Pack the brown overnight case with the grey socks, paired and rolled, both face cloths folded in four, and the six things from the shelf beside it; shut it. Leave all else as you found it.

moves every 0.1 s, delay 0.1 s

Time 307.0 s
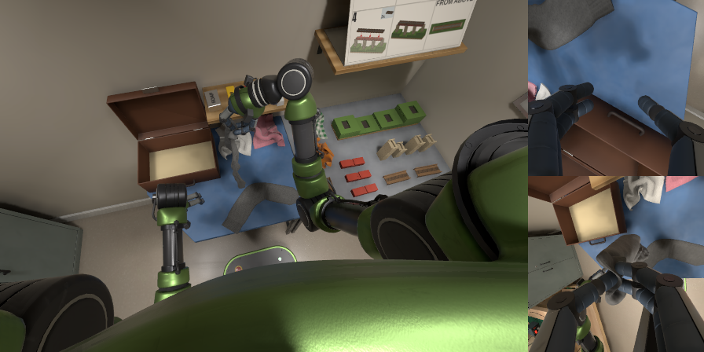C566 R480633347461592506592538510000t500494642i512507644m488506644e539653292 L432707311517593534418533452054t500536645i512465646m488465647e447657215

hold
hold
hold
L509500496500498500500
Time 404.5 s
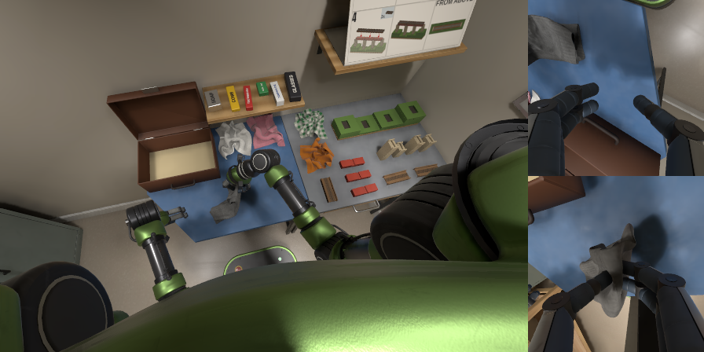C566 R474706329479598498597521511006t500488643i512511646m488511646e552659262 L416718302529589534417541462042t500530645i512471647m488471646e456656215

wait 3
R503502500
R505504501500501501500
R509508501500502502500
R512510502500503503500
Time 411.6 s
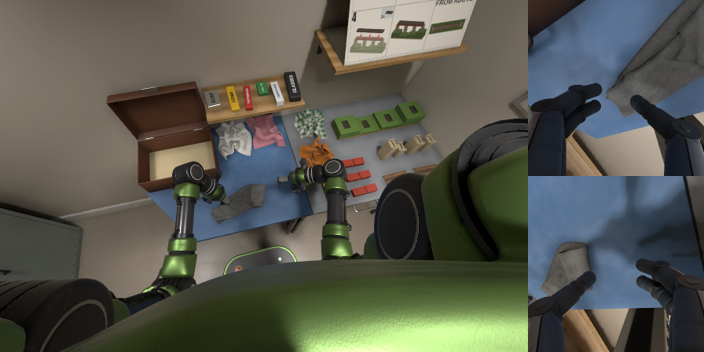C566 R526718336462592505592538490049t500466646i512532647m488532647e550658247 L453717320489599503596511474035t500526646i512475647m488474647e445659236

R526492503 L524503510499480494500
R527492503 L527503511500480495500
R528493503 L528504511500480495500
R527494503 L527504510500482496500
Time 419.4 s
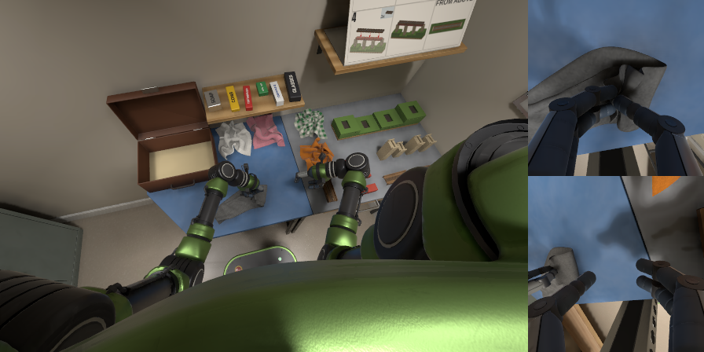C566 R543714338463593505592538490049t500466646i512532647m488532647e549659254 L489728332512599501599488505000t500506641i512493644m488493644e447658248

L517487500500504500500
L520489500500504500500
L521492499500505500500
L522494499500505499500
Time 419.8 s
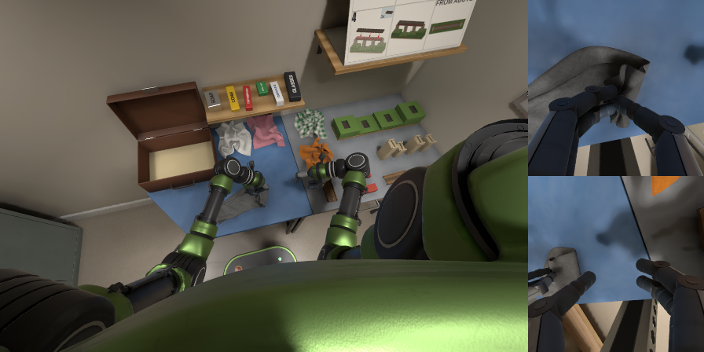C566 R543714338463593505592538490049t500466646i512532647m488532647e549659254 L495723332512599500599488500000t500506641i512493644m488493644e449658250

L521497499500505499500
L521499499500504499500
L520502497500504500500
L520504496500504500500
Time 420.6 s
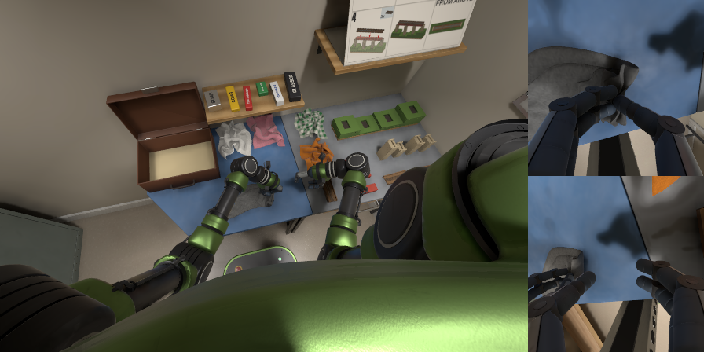C566 R543714338463593505592538490049t500466646i512532647m488532647e549659254 L509724332512599499599488489000t500506641i512493644m488493644e453656255

L506504498
L503502498
hold
hold
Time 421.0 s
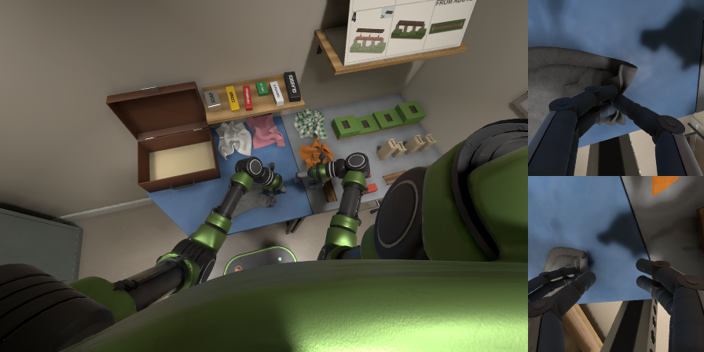C566 R543714338463593505592538490049t500466646i512532647m488532647e549659254 L512726331512599498598488487000t500506641i512493644m488493644e454656256

hold
L498499499500500497500
L496498500500500494500
L493498500499499490500
L490498501499499487500
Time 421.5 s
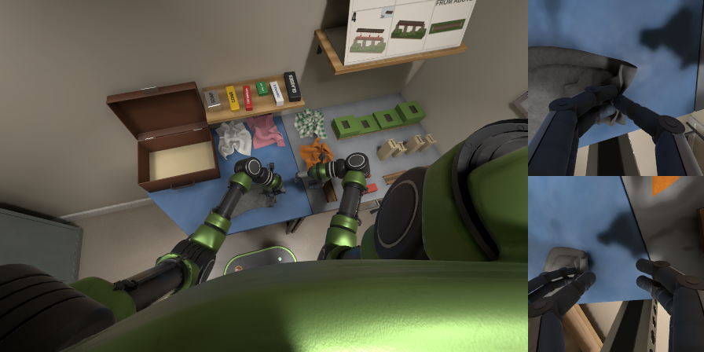C566 R543714338462593505592538490049t500466646i512532647m488532647e549659254 L512726331515599498598485487000t500506641i512493644m488493644e453656256

L488499500498499484500
L487499501498499482500
L487500500498499482500
L487501501498499483500
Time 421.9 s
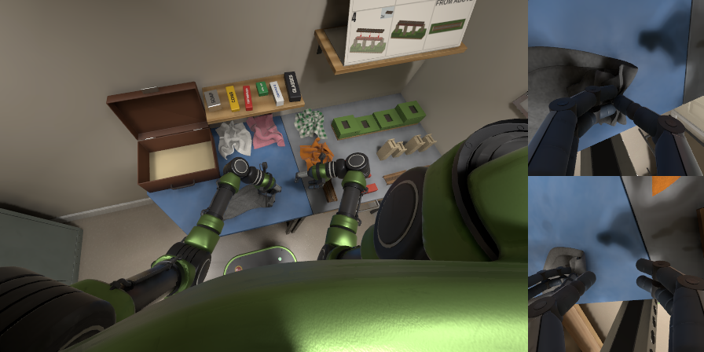C566 R543714338462593505592538490049t500466646i512532647m488532647e549659254 L509726331531595497594468489000t500506641i512493644m488493644e451656255

L486503500498499485500
L486504501499499486500
L486506501499499487500
L487507501499499488500
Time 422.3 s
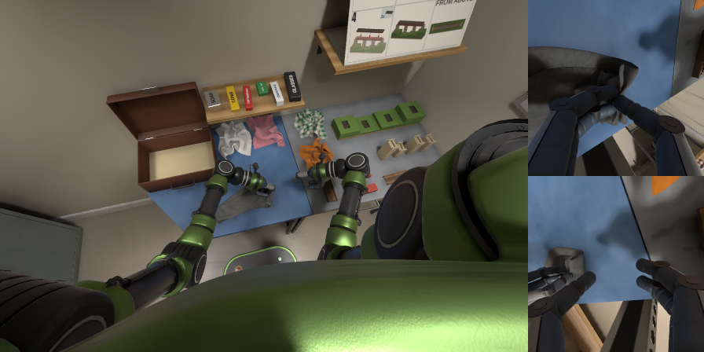C566 R543714338463593505592538490049t500466646i512532647m488532647e549659254 L504726332549587495587451491000t500506641i512493644m488494644e448656256

L489507500499499490500
L491506500499499492500
hold
hold
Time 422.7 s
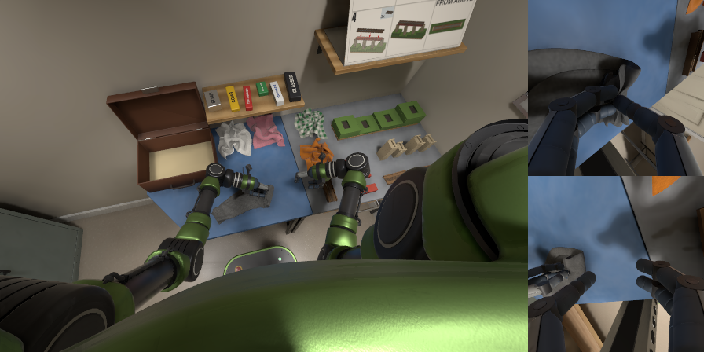C566 R543714338463593505592538490049t500466646i512532647m488532647e549659254 L501729332560580495580440492000t500506641i512493644m488494644e447655260

hold
hold
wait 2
L498500499500500501500t500495499i500505499m500504499
L498501499501500504500t500496499i500504499m500503499
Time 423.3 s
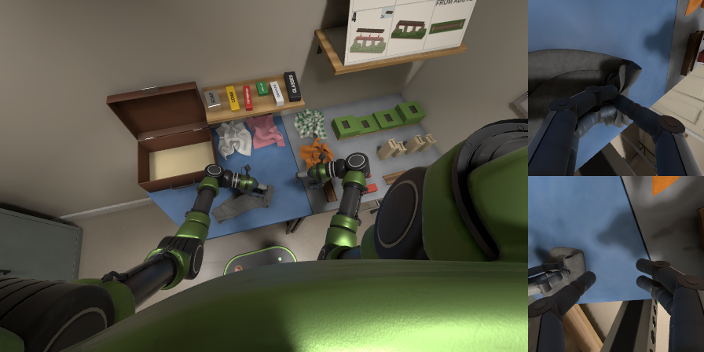C566 R543714338463593505592538490049t500466646i512532647m488532647e549659254 L500729332561579495579439493000t500506641i512493644m488494644e447655260

L497502499501500507500t500499501i500501500m500501500
L497502499501500509500t500506502i500496501m500495501
L496502499501500511500t500511503i500492502m500491502
L496502499501500512500
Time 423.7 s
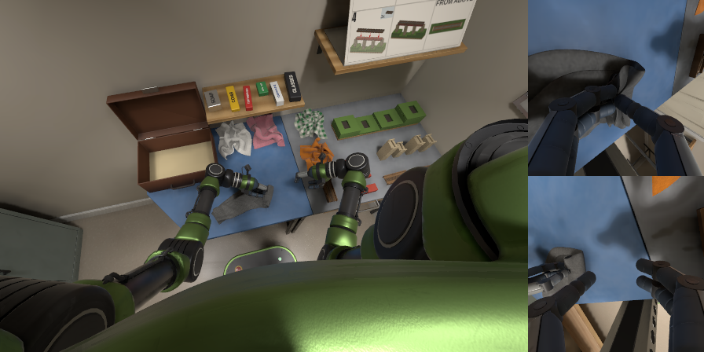C566 R543714338463593505592538490049t500466646i512532647m488532647e549659254 L499730332555584495583445492000t500508643i512491645m488492645e447656259

L496501499501500513500t500510502i500491501m500492501
L496501499501500513500t500505501i500495500
L497500499501500513500t500505500i500494500m500495500
L497499499501500513500m500496500
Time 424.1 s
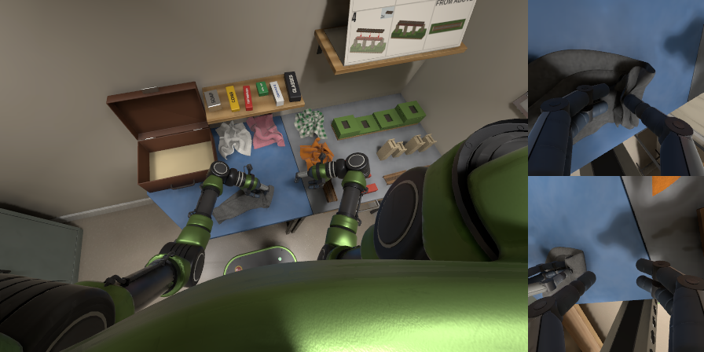C566 R543714338463593505592538490049t500466646i512532647m488532647e549659254 L498731332541591496591459492019t500519646i512483647m488483646e447656256

L498499499502500513500t500504500i500495500m500495500
L498499499502500513500t500504500
L498499499502500513500t500504500i500496500m500496500
L498499500501500513500t500504500i500496500m500496500
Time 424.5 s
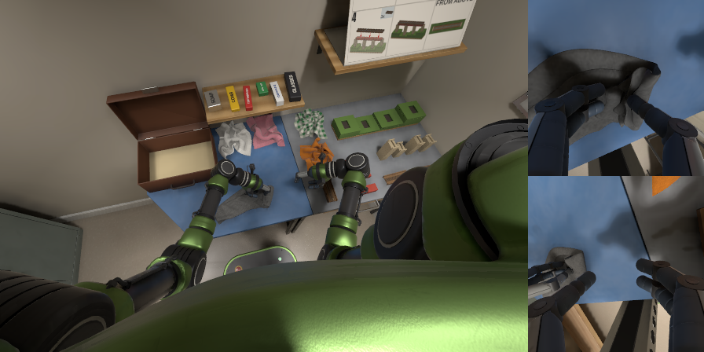C566 R543714338463593505592538490049t500466646i512532647m488532647e549659254 L497731332527596498596473491028t500523645i512478647m488478646e448657254

L498499500501500512500t500503500
L499499500501500511500t500503500i500497500m500497500
L499499499501500509500
L500499499501500508500t500502500
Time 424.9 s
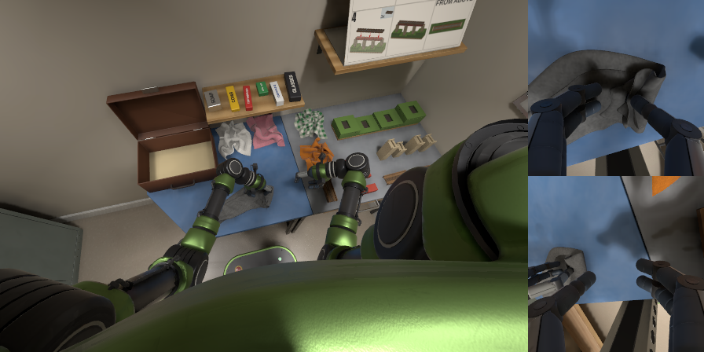C566 R543714338463593505592538490049t500466646i512532647m488532647e549659254 L496731333513599499599487491036t500527645i512474647m488474647e450657254

Li500499500m500499500
hold
L499500499
hold
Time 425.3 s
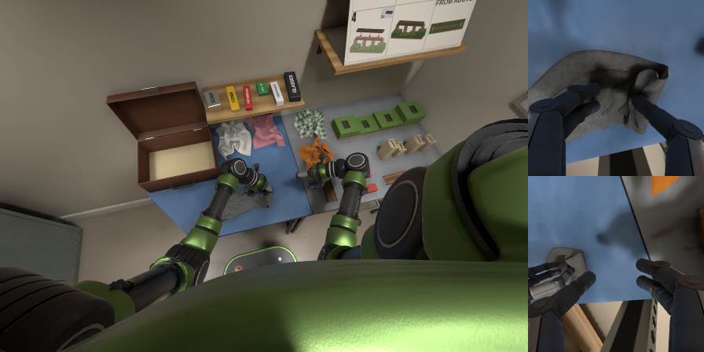C566 R543714338463593505592538490049t500466646i512532647m488532647e549659254 L496731333507600499599493491038t500528645i512473647m488473647e450657254

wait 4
R497499498 L499492499
R494500498 L498484499t500501500i500499500m500499500
R491500497 L495477498500499500500
R488501496499500500500i500501500m500501500 L491474497500498499500
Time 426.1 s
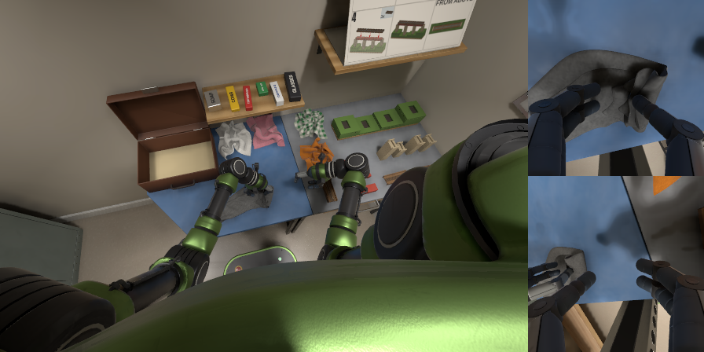C566 R542714338463593505592538490049t500466646i512532647m488532647e549659254 L495729333507600499599493491039t500529645i512473647m488473647e450657253

R486501495 L484475495500497498500
R484501495t500499500 L476477493500498496500
R484502495 L468480491499498495500
R484502495i500501500m500501500 L461483489499498494500
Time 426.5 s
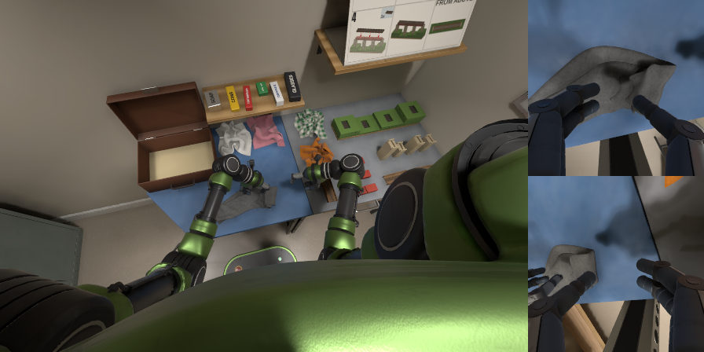C566 R538715337463593504592538489050t500466646i512533647m488533647e549658252 L491720332509600500599491494040t500529645i512472647m488472647e448658249

R484503495501500501500t500499500 L456485488499498494500
R484503495i500501500 L453488486500498494500
R484503495 L453491486500498495500
R485504495500501501500t500499500i500501500m500501500 L454495486500498495500
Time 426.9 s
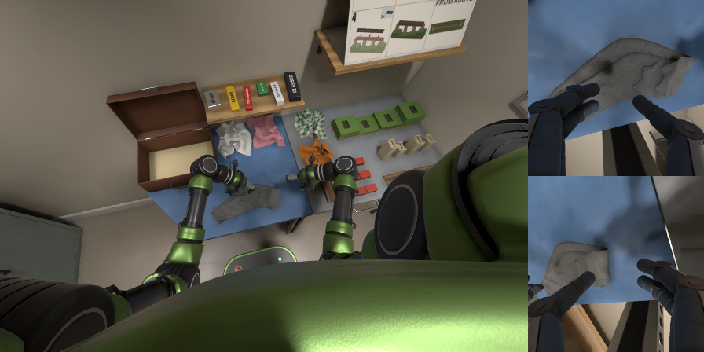C566 R533716336462592504592538490051t500465646i512534647m488534647e549658249 L477715328517599499598483496040t500529645i512472647m488472647e445659243

R485504495 L457498486500497495500
R485505495t500499500i500501500m500501500 L458499486500497494500
R485505495500500501500i500501500m500501500 L460499485500497494500
R485505495t500499500i500501500m500501500 L460500484499497494500
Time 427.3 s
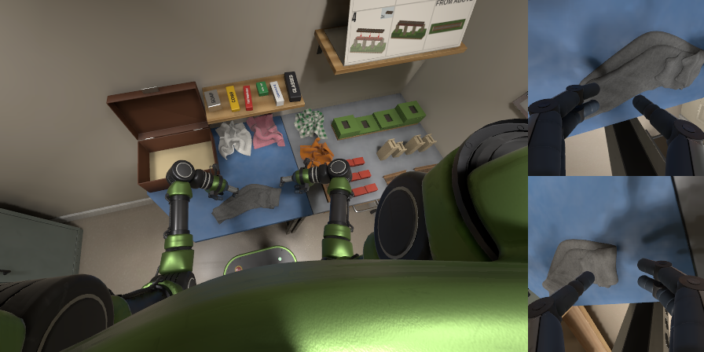C566 R527717335461592504591539489053t500465646i512534647m488534647e549658247 L462714323524597500597476499040t500529645i512472647m488472647e444659238

R485506495i500501500 L460500483499497494500
R485506495501501501500t500499500i500501500m500501500 L460500483500497494500
R486506495 L462500483500497494500
R487506495 L465500483500497495500
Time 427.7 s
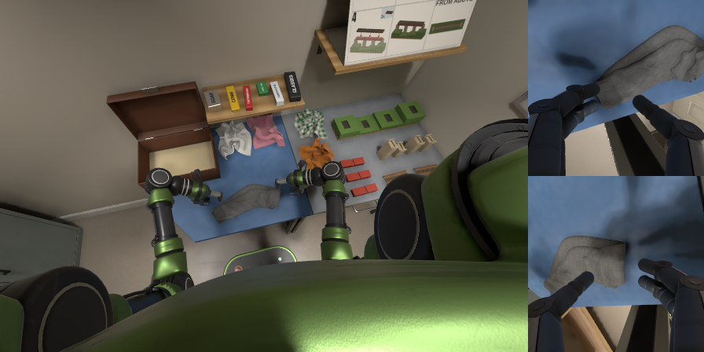C566 R522719333461592504591540489054t500464646i512535647m488535646e550657245 L448714318531595501595469503040t500529645i512472647m488472647e444659236

R490505496500500501500 L471500486500498496500
R492504496 L477500489500498497500
L486500493
R498501499
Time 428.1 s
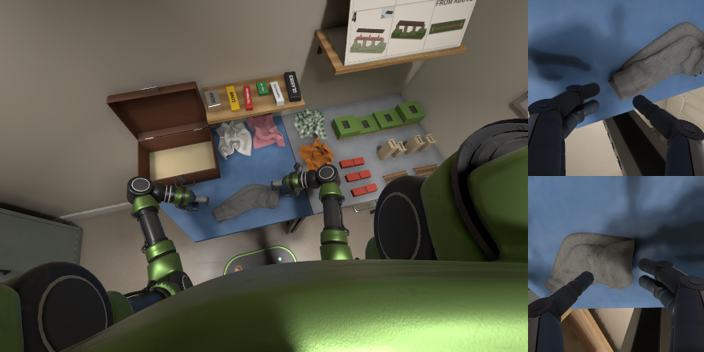C566 R518721332460591505591540488055t500464646i512535647m488535646e551657244 L438714313537593502593463505040t500529645i512472647m488472647e444659237

R500500499 L499499498
hold
hold
hold
hold
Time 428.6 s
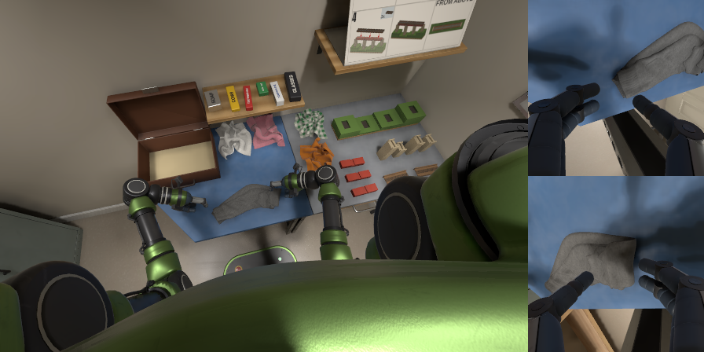C566 R518722332460591505591541489055t500464646i512535647m488535646e551657243 L436714312537593502593463506040t500529645i512472647m488472647e443659237

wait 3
R500500499500501501500 L495499498501498501500i500499500m500499500
R500501498 L488498497502496501500t500502500i500498500m500498500
R499503497501501503500 L479497495504493502500
R499504497501502503500 L472496494506491503500t500503500i500497500m500497500
R499505496501502504500 L466496493507489504500
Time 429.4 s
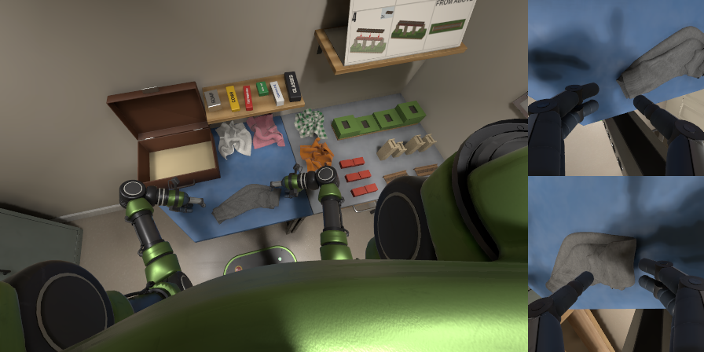C566 R518722331458591505590542488055t500464646i512535647m488535646e551657243 L432713312536593506593463509043t500531645i512471647m488471647e444659236

R499505496501503504500 L463496492507488504500t500503500i500497500m500497500
R499505497501503505500 L462496492507488504500t500502500
R499506498501503505500 L461496493507488504500t500502500i500497500m500497500
R498506498501502504500 L460496493507489504500
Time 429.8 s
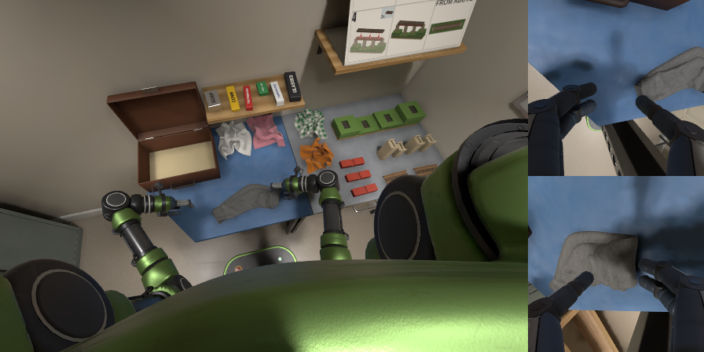C566 R517724331454589507587546486055t500464646i512535647m488535646e550657242 L420712310531593518592466519048t500533645i512468647m488468647e445659234

R498506498 L460496493505490504500t500502500i500498500m500498500
R498506498 L460496494504492503500
R498506499 L460496494504493503500t500502500i500498500m500498500
R498506499 L460496495503494502500t500502500
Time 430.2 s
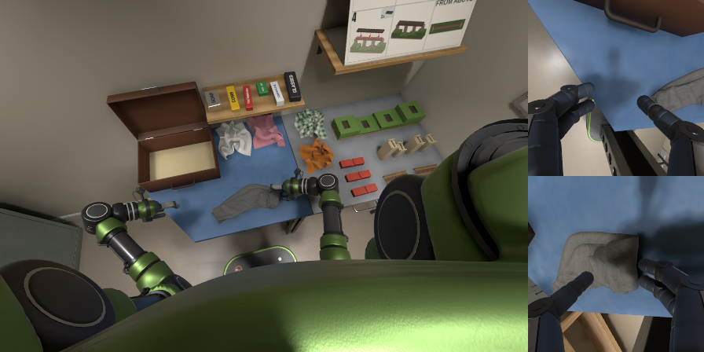C566 R516726330451587509585550484055t500464646i512535647m488535646e550657242 L406711308524593528591468527052t500535645i512466647m488466647e444659235

R498505500 L461496495503494502500t500502500i500497500m500497500
R498506499 L461496495503494502500t500502500i500498500m500498500
R498506500 L461497495503494502500t500502500i500498500m500498500
R499506500 L462497495503494502500
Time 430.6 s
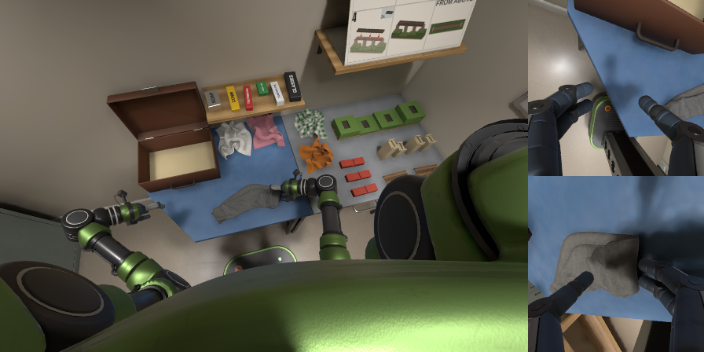C566 R515728330451587509585550484055t500464646i512535647m488535646e550657243 L392710307520592533589469533056t500537645i512464647m488464647e439659238

R499505500 L465497496503494502500t500502500i500498500m500498500
R499504500 L471497496503495502500
R499503500 L478498497t500501500
L487498498501498501500
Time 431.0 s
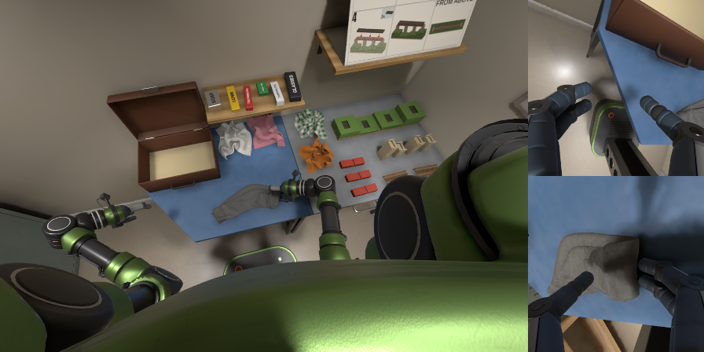C566 R515730331451587509586549484055t500464646i512535647m488535646e551657244 L380709306516591538587469538059t500539645i512462647m488463646e433658240

L494499499
L499499499
hold
hold
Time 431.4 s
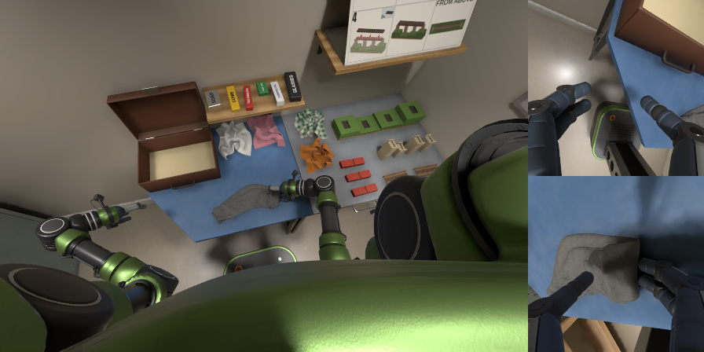C566 R515731331451587509586549484055t500464646i512535647m488535646e551657244 L376709305515591539587469539060t500539645i512462647m488462646e431658241

hold
hold
R502500499
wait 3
R501500500t500501500
R502501499t500504500i500497500m500497500
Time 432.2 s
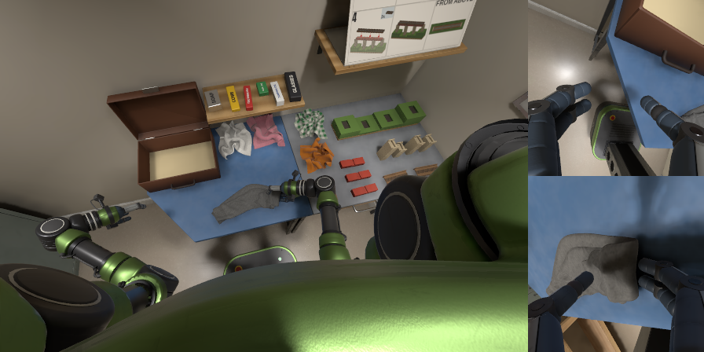C566 R515731331451587509585549485055t500464646i512535647m488535646e551657244 L376709305515591539587469539060t500539645i512462647m488462646e431658241

R502502499
R502503499500500501500t500502500i500498500m500498500
R502503499t500506498i500495499m500495499
R502502499t500505500i500495500m500495500
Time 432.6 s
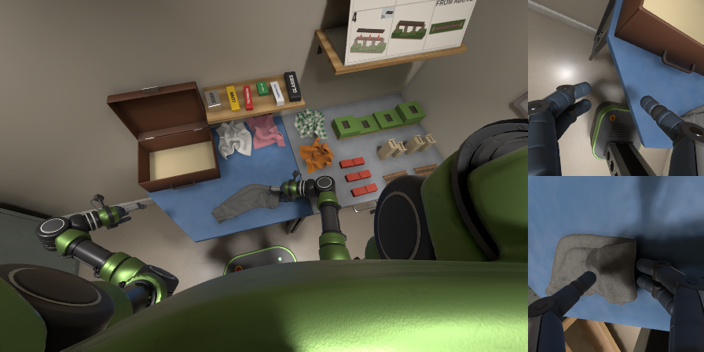C566 R515732331451587509585550485049t500467646i512532647m488533646e551657244 L376709305515591539587469539060t500539645i512462647m488462646e431658241

R502502499t500505500i500495500
R502502499t500504501i500496501m500496501
Rt500504500i500496500m500496500
R501502499t500505500i500495500m500496500
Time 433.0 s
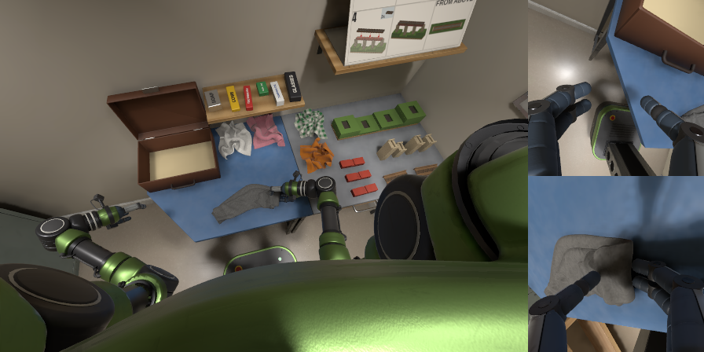C566 R516732331451587509585550484037t500473645i512527647m488527646e550657245 L376709305515591539587469539060t500539645i512462647m488462646e431658241

Rt500505500i500495500m500495500
R501501499t500505500i500495500
Ri500496500m500496500
Ri500498500m500499500
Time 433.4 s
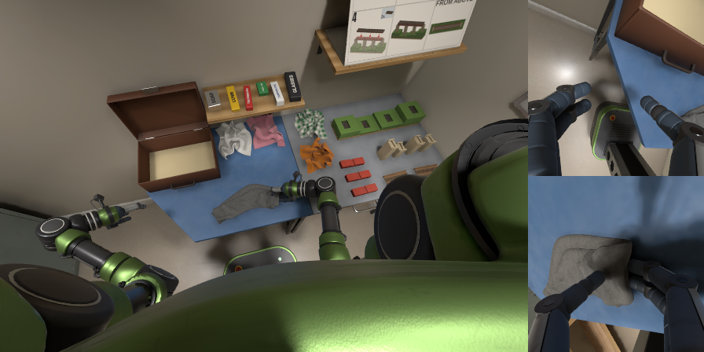C566 R516733331451587509585550484026t500479645i512521646m488522646e550657245 L376709305515591539587469539060t500539645i512462647m488462646e431658241

Rt500506498i500496499m500496499
Rt500510497i500493498m500493498
hold
Rt500506498i500494499m500494499
Rt500504499i500496499m500496499
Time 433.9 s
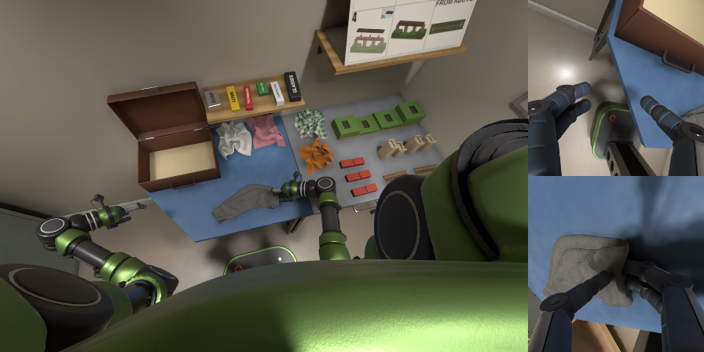C566 R516733331451587509585550484011t500487643i512515645m488516645e550657245 L376709305515591539587469539060t500539645i512462647m488462646e431658241

Rt500503499i500496499
R501500499t500503500m500497500
hold
Rt500502500i500498500
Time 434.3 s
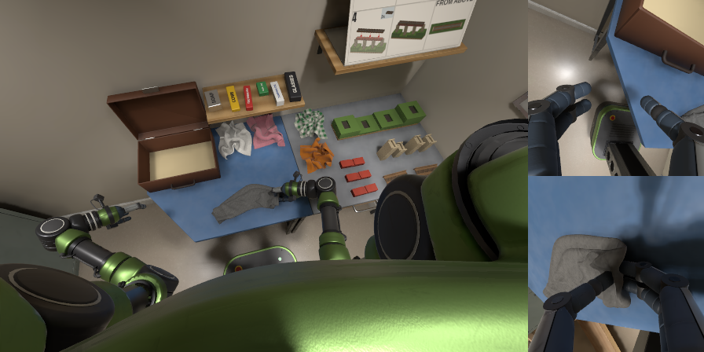C566 R516733331451587509585550484004t500491642i512511644m488512644e550657245 L376709305515591539587469539060t500539645i512462647m488462646e431658241

Rt500503499i500497500m500497500
hold
Rt500503499i500496499m500497499
Rt500504499m500497499
hold
Rm500497499
Ri500496499
Rm500496499
hold
Rt500504499
R499497500500499497500
R498494500500499494500
R496490499499498490500t500505498i500495499m500496499
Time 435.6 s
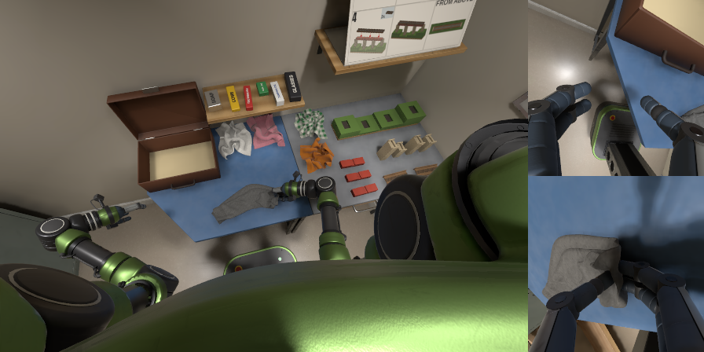C566 R516733331452587509586549485002t500492643i512510645m488511645e550657245 L376709305515591539587469539060t500539645i512462647m488462646e431658241

R495488499498497486500
R494486499498497483500t500505498
R493485500498497481500i500495498m500495498
R492486500498497481500t500506498
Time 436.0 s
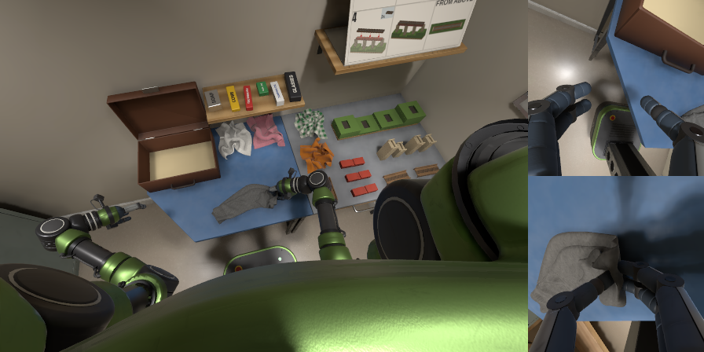C566 R514729331467594505593533487001t500492643i512510646m488511646e553657243 L376709305515591539587469539060t500539645i512462647m488462646e431658241

R491487500497496481500
R490488500498496481500
R490490500498496481500i500494498
R489491499499496481500
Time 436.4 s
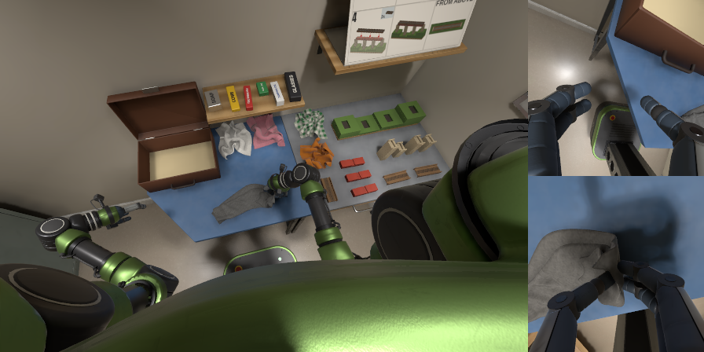C566 R512725331490599502599510491001t500493643i512510646m488511646e556657245 L376709305515591539587469539060t500539645i512462647m488462646e431658241

R489491500499496481500
R488492499499496480500
R488493500499497480500
R488494500499497481500
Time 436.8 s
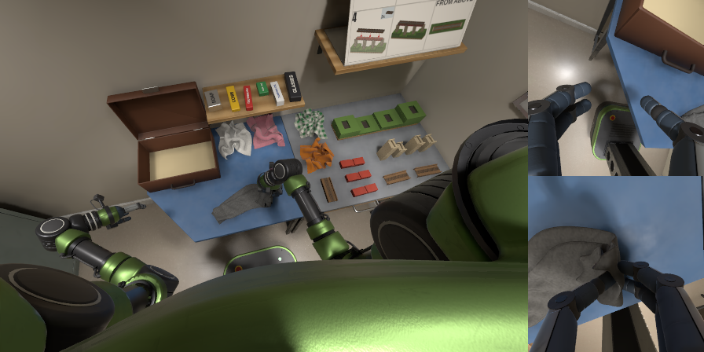C566 R508722331513599500599487495000t500493643i512510646m488511646e557658251 L376709305515591539587469539060t500539645i512462647m488462646e431658241

R488495500499497483500
R490497499499497486500m500494498
R492498499499498489500
hold
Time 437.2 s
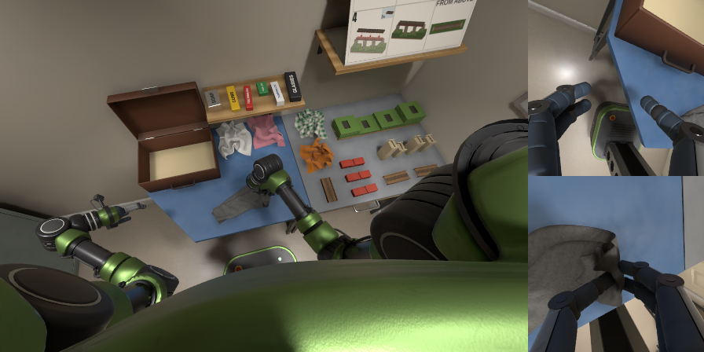C566 R505721331532595500595468499000t500493643i512510646m488510646e554659259 L376709305515591539587469539060t500539645i512462647m488462646e431658241

R498499499500499497500t500505498
R501500499
hold
hold
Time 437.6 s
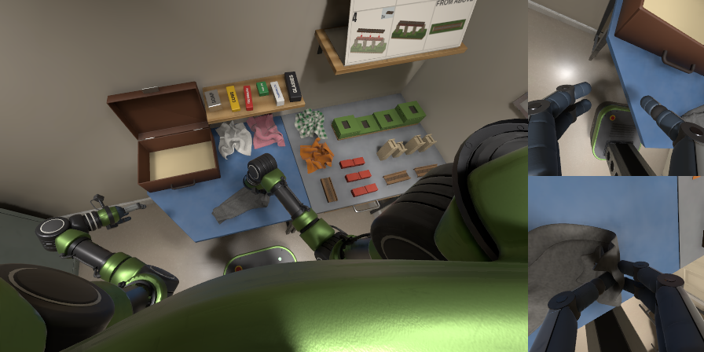C566 R504721331537593500593463500000t500493643i512510646m488510646e552659261 L377709305515591539587469539060t500539645i512462647m488462646e431658241

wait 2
R498500499500500497500
R496500499501499494500
R492500500501498490500
R490501500501497487500
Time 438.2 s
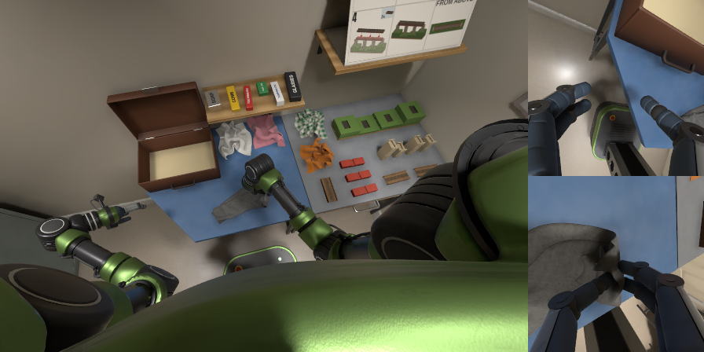C566 R503721330540591501591459500000t500493643i512510646m488510646e551659262 L376709305515591539587469539060t500539645i512462647m488462646e431658241

R488502500501496485500
R487503499500495483500
R487504499500495482500
R487505499501495482500
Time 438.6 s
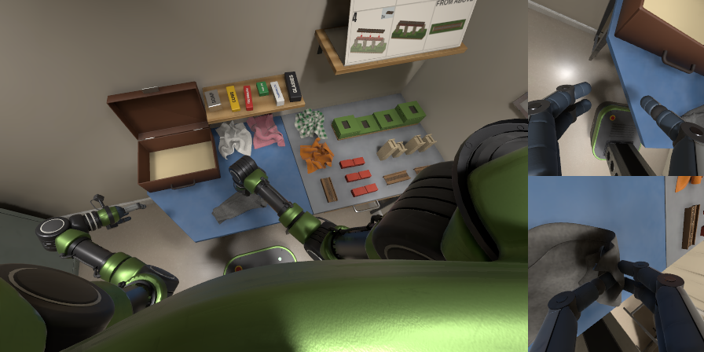C566 R499722331556583504582444504000t500493643i512510646m488510646e545658268 L376709305515591539587469539060t500539645i512462647m488462646e431658241

R487506499501496482500
R487506499501496483500
R487508499501496486500
R487510499501496488500
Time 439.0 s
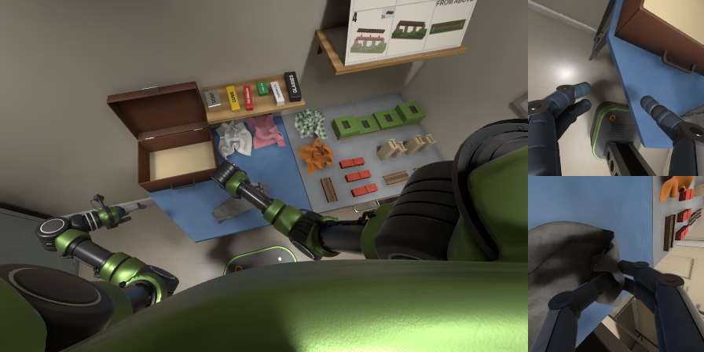C566 R495724331572568508568427508000t500493643i512510646m488510646e535656275 L377709305515591539587469539060t500539645i512462647m488462646e432658241

R488512499502496490500
R490512499502497491500
R492511499501497493500
R494509499501498495500
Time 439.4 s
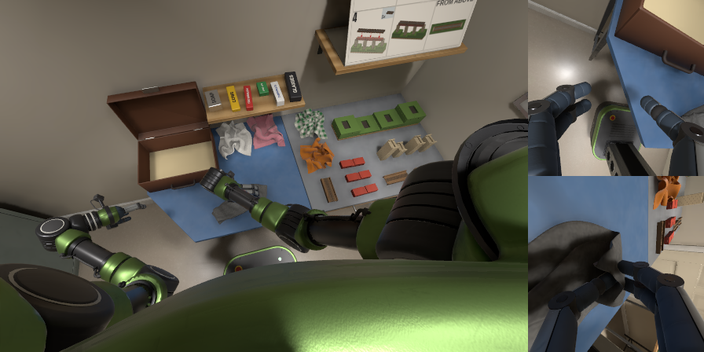C566 R491728331580559512558419509000t500494643i512510646m488510646e526653279 L377709305515591539587469539060t500539645i512462647m488462646e432658241

hold
R499502499
hold
hold
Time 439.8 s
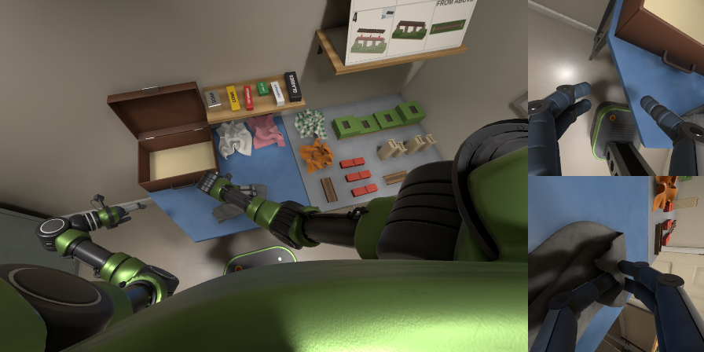C566 R489729331582556514555417509000t500494643i512510646m488510646e521651281 L377709305515591539587469539060t500539645i512462647m488462646e432658241

hold
R501500500499500502500t500504499m500495499
R500500500499500505500t500499501i500498499m500499500
R500500499499500508500t500493502i500502500m500503500
R499500499498500511500t500491502i500504500m500505500
